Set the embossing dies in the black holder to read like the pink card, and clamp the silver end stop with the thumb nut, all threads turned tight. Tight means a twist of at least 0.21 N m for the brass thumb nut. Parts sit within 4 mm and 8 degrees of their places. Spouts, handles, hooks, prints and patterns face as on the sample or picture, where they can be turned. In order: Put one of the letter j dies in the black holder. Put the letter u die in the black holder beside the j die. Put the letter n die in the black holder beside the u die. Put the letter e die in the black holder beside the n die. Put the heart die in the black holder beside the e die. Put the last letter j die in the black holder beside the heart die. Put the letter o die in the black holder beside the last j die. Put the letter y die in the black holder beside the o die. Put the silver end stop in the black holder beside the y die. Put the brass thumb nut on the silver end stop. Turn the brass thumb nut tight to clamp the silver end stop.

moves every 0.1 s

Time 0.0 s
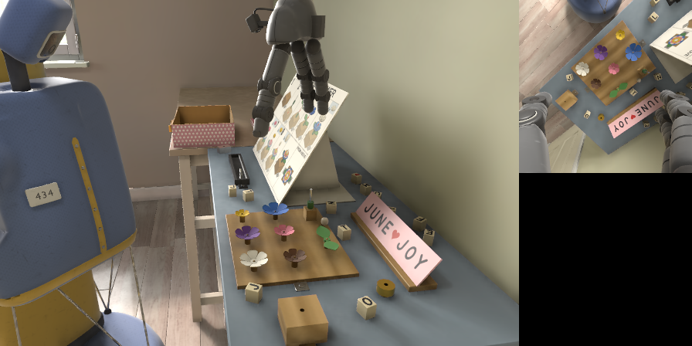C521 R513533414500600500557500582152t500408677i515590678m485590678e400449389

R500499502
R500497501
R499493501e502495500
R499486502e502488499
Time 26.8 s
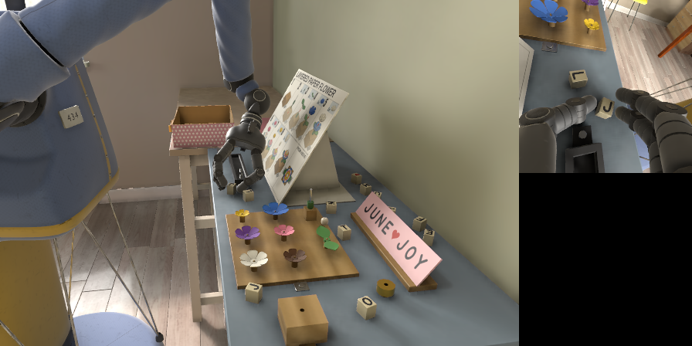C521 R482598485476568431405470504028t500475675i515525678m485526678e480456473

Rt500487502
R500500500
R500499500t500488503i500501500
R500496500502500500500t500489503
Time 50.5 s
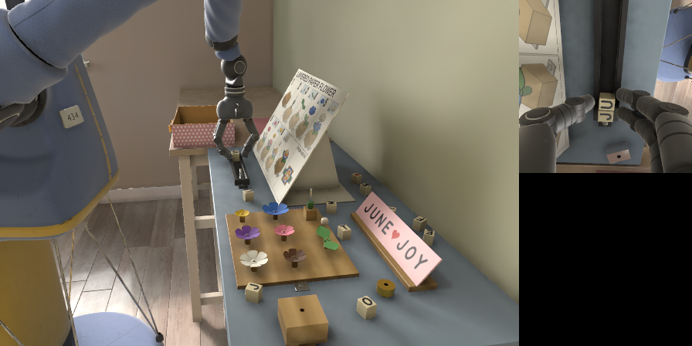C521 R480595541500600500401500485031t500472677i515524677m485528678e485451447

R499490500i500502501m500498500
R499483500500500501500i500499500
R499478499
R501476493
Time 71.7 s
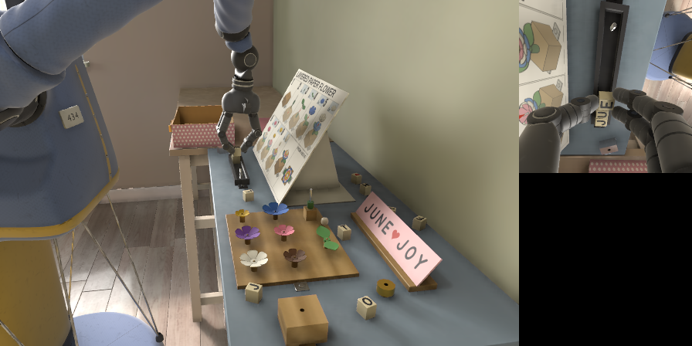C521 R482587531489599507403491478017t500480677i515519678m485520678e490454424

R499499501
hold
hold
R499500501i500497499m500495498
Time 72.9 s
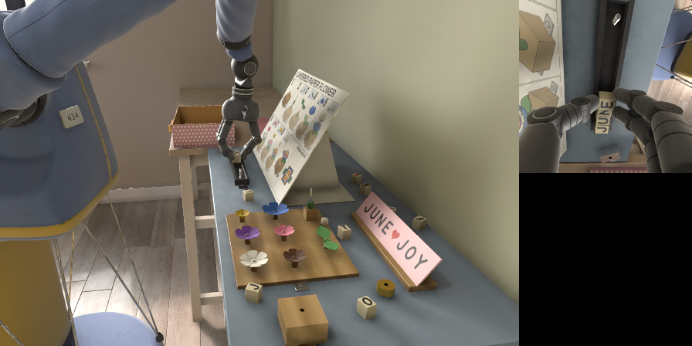C521 R482593532489599508403491478018t500480677i515520679m485521679e492458426

R499505501t500504499
R499504501
R499503501
hold
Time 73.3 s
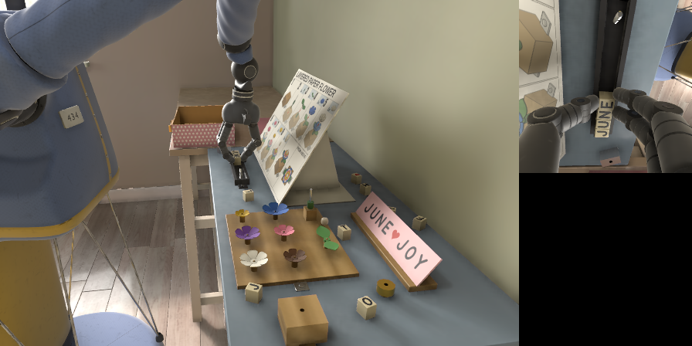C521 R482594532489599508403491478018t500480677i515520678m485521679e493459426

hold
Rt500503499i500498499m500497499
Rt500501500i500499500m500499500
Rt500499500i500501500m500501500
Rt500498500i500502500m500502500
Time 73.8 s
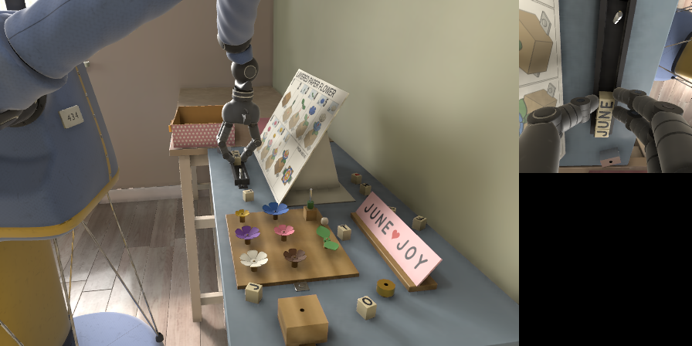C521 R482594532489599507403491478019t500479677i515520678m485521679e493459426

Rt500497500i500504500m500504500
Rt500496500i500505500m500505500
Rt500494499i500508500
Ri500507500
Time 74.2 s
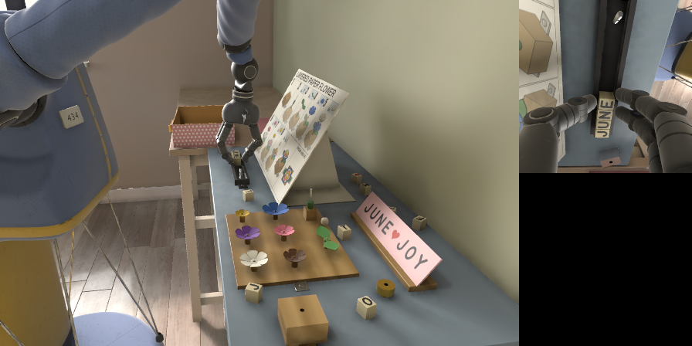C521 R482595532489599507403491478028t500475677i515525678m485526679e493459426

Ri500504500
Ri500499500
hold
R499497501m500500499
R500494500e497495499
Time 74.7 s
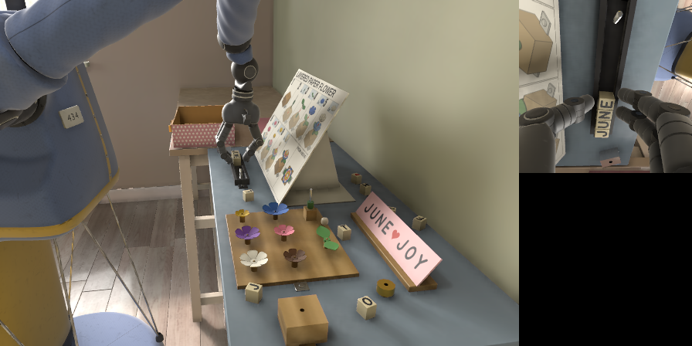C521 R482594532489599508403491478033t500472676i515527678m485527678e493459426

R502487495
R504479489
R509473477
R514471465
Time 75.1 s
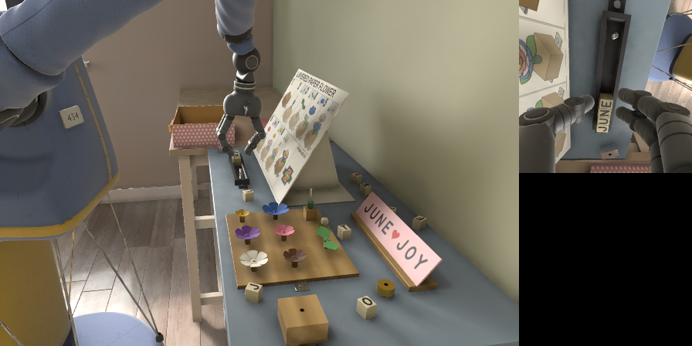C521 R484586526490599508403492478032t500472676i515527678m485527678e489454419

R518473455500501500500e485483453
R519476448499502500500
R521478446498506500500
R523482445497512500500e484494452
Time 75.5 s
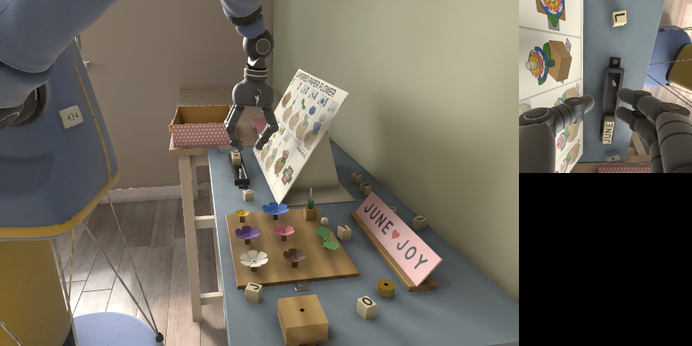C521 R493575504490599508402492483032t500472676i515527678m485527678e482447396

R524485445496517500500e483495455
R525487445496521500500e483498458
R527489446495524500500e485500462
R530491447495525499500e486501466
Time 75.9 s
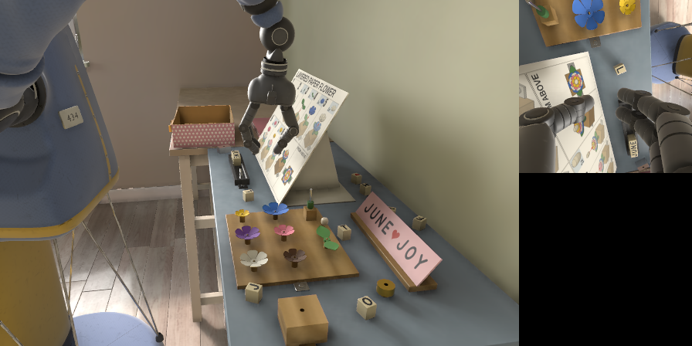C521 R505570478492599506401491514032t500472676i515527678m485527678e474446375

R534494449496525499500e488504470
R537496450496525499500e492506475
R542499455496525499500e498508484
R548502463496525498500e504510494
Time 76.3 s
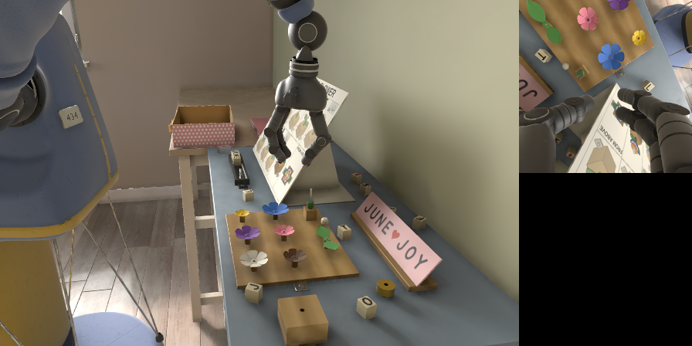C521 R522568456495600505414493550032t500472676i515527678m485527678e470448363

R555506474496526498500e513513506
R559508487496526498500e521514518
R559510504496523497500e528516531
R557510519497520497500e531517542
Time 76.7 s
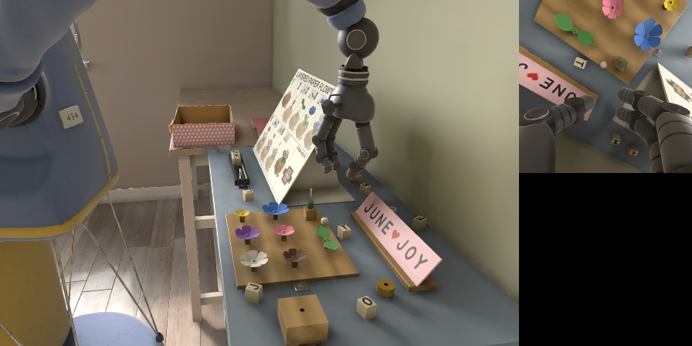C521 R548571449497600502438497579032t500472676i515527678m485527678e478454370

R551509534498515498500e532517550
R543507546498510498500e530516556
R530504556499506498500e525513558
R519501562e520511557
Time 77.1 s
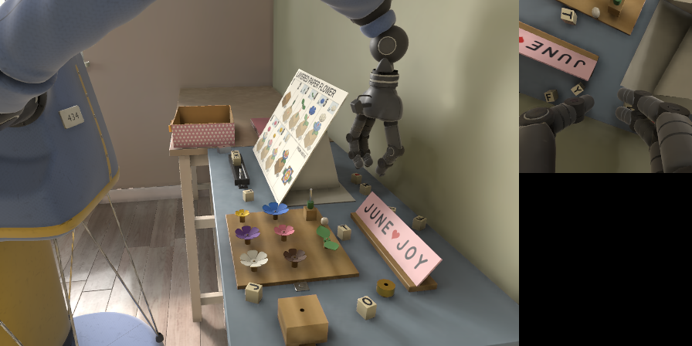C521 R565575464498600500452499588032t500472676i515527678m485527678e490460393

R509500565e516510555
R501503565e513511551
R496511558500500498500e512515543
R494519547e511518534
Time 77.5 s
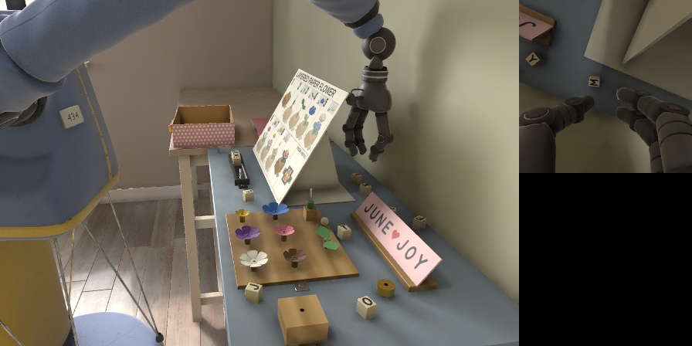C521 R569577494499600499453500588032t500472676i515527678m485527678e495464415

R494522530
R496522515
R498514505
R498507502
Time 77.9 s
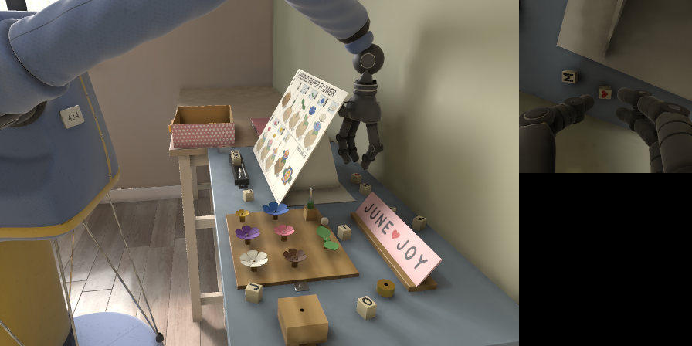C521 R567586503500600500453500588032t500472676i515527678m485527678e498470421

hold
hold
hold
hold
R500502500
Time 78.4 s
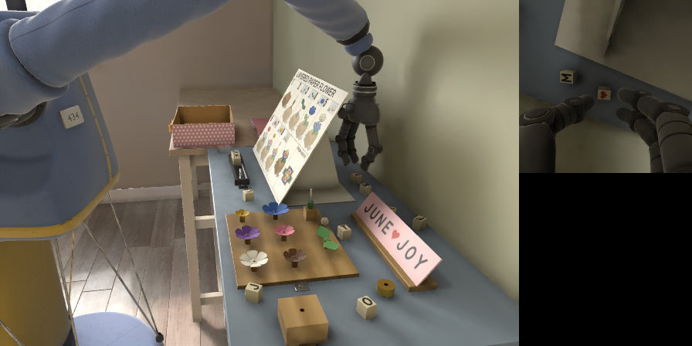C521 R567587503500600500453500588032t500472676i515527678m485527678e498470421

R500507499
R500511498
R500513498500499500500
R499513499
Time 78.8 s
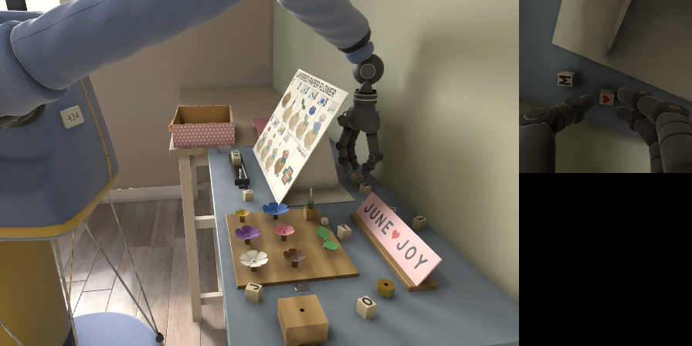C521 R568593502500600500452500588032t500472676i515527678m485527678e500473420

R498512501
R499508501
R499504501
hold
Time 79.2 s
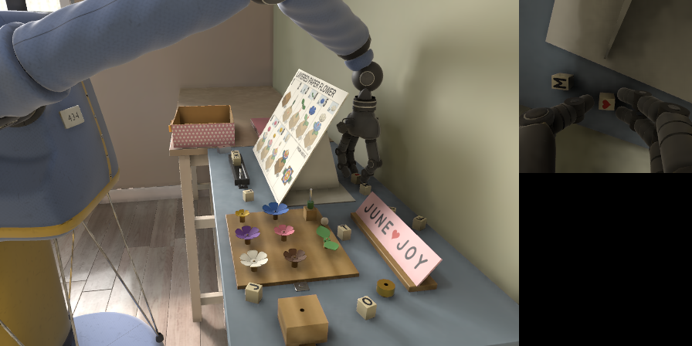C521 R568596502500600500452500588032t500472676i515527678m485527678e501476420

hold
hold
Rt500504500i500495500m500496500
hold
Rt500504500i500495500m500496500
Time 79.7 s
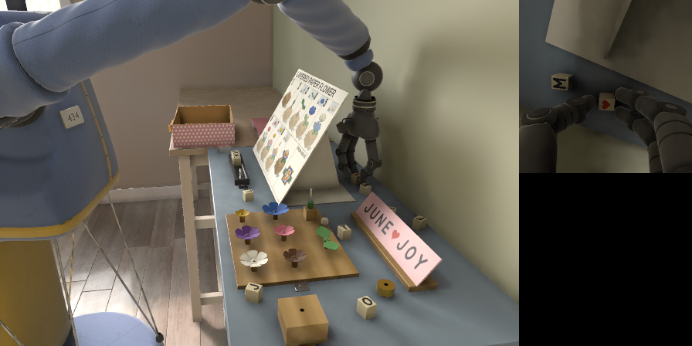C521 R567596502500600500452500588026t500475676i515523678m485524678e501476420

Rt500504500i500495500m500496500
Rt500504500i500495500m500496500
Rt500504500i500495500m500496500
Rt500499500i500499500m500496500
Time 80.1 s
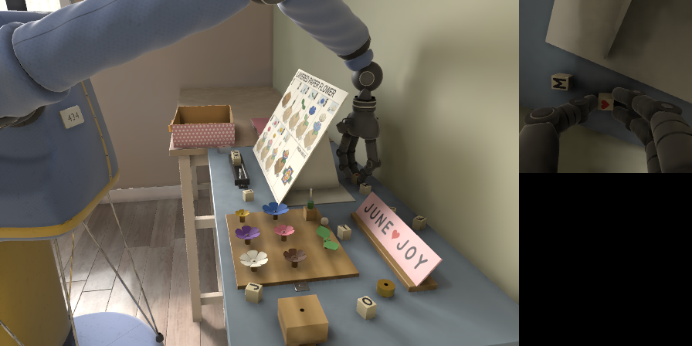C521 R567596502500600500452500588019t500478677i515519678m485520678e501476420

Rt500502499i500498499m500499499
Rt500505498i500497498m500498499
hold
Ri500497499
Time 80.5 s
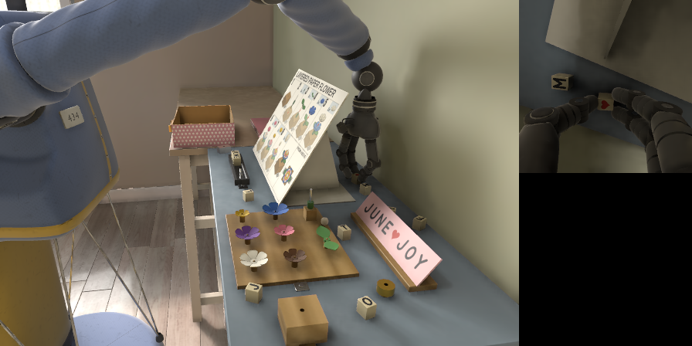C521 R567596502500600500452500588018t500478676i515518678m485520678e501476420

Rm500497499
hold
hold
R499497500
R499493500
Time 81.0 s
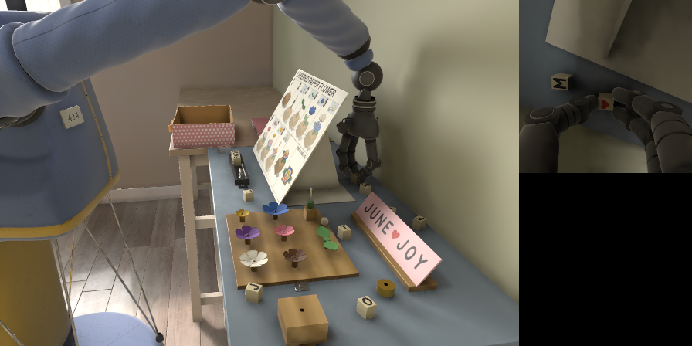C521 R567596502500600500452500588018t500479676i515518678m485520678e501476419

R500484497e497492502
R500475492e494486498
R500467478e492483485
R500466463e490482473
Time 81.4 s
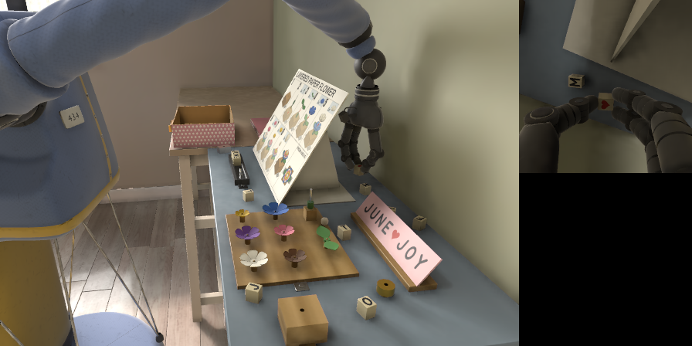C521 R568588499500600500452500588018t500479676i515518678m485520678e498469415

R500472449e488483462
R496481441e487487455
R490487439e486490450
R482489440e483491448
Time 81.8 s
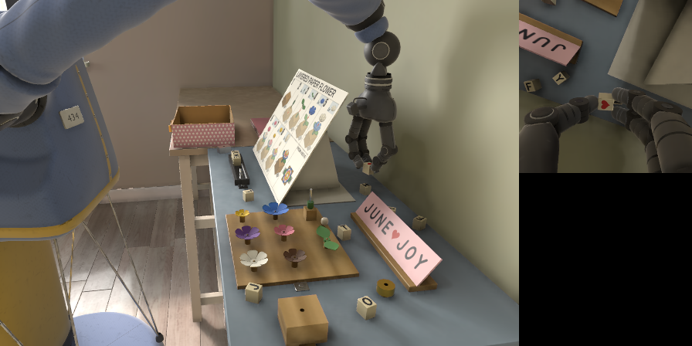C521 R566577471500600501452500588018t500479676i515518678m485520678e491461394

R470488445499498501500e478489447
R459486453499495501500e474488449
R449484467499488500500e471485455
R442484482499481500500e471483464
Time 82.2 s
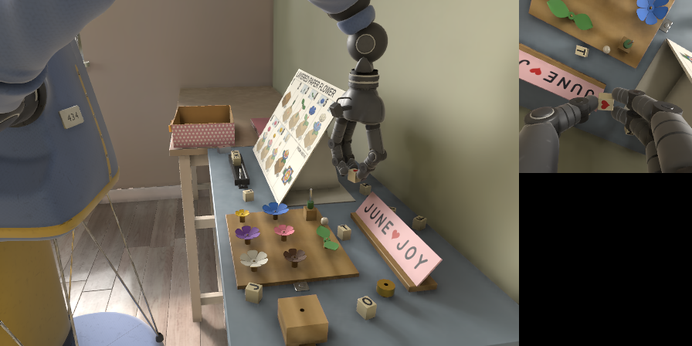C521 R552573451501600501447500585018t500479676i515518678m485520678e478455370

R438485501499476501500e476482478
R439487518499473502500e483483493
R445489534499472502500e492485508
R451492545500472501500e499486520
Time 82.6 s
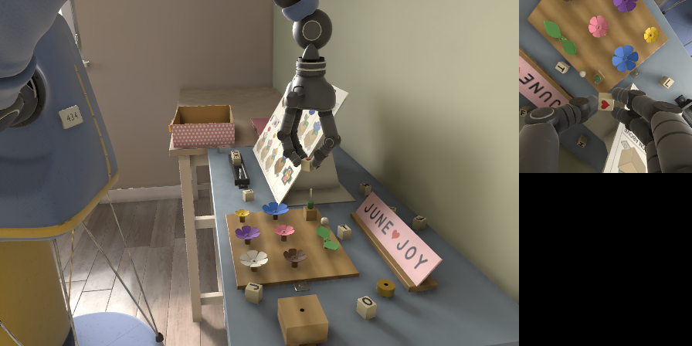C521 R526567453501600500420501559018t500479676i515518678m485520678e469446365

R456496553500472501500e505487530
R461499557500472501500e510490537
R464502559500472501500e513493542
R466504561500472501500e514495546
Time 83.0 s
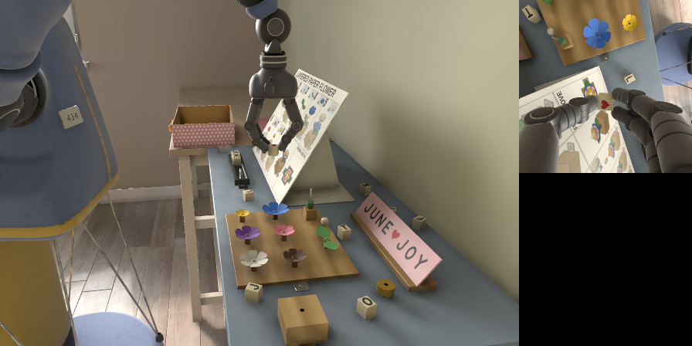C521 R506567478501600499401501515018t500479676i515518678m485520678e472440381

R468507561501475501500e514498549
R470510561501480501500e515501551
R471513560501487501500e516505553
R472517560501493501500e517510554
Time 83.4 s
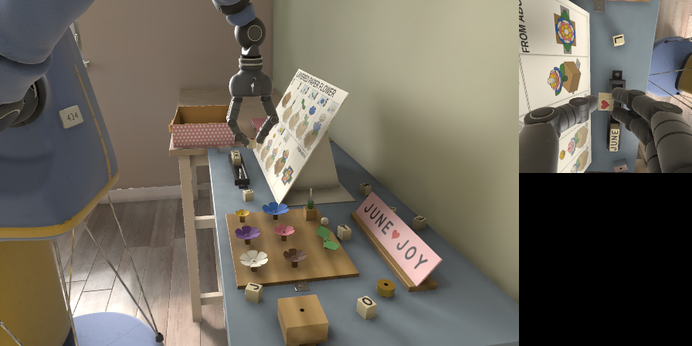C521 R492571504500600499401500485018t500479676i515518678m485520678e478439405

R475522554501497500500e517515551
R478525547501499500500e516518546
R484525532e514519533
R491523519e512517520
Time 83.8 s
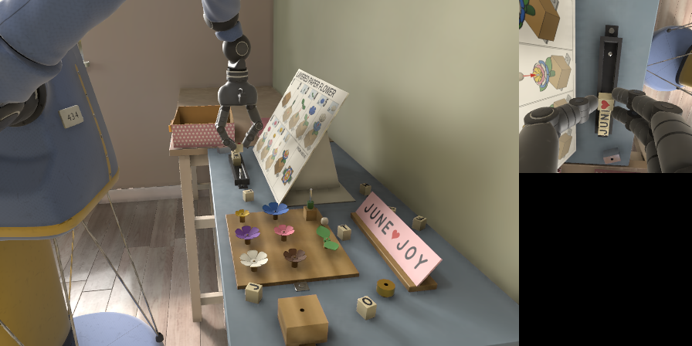C521 R483582524500600499402500482018t500479676i515518678m485520678e484445426

R496515509
R498507504
hold
hold
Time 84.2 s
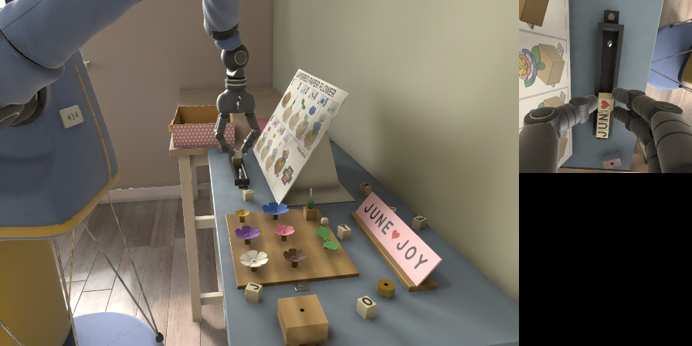C521 R482587526500600500402500482018t500479676i515518678m485520678e486448429

hold
R499501501
R499502501t500503499i500498499m500498499
R499504501i500498500
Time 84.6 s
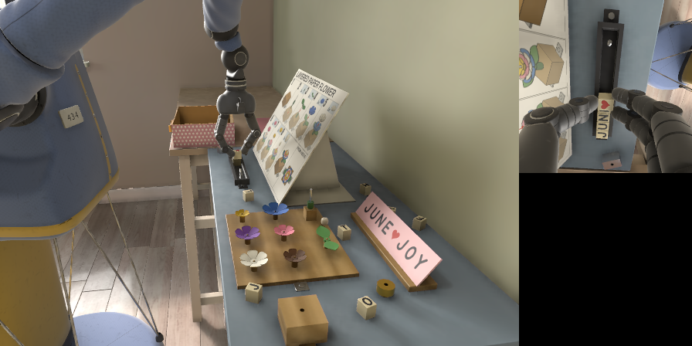C521 R482588526500600500402500482018t500478676i515519678m485520678e486449429

R499505501t500502500
R499507502i500498500
R499507502
R499507502m500499500
